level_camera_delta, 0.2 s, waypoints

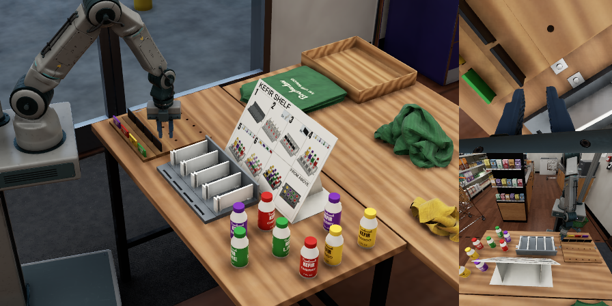R -222 1364 2047, 0 100 1, 100 0 1, 24. Base. Camera 1438, 0 58 82, 100 0 0

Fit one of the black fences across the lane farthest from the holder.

R492502507500484500500
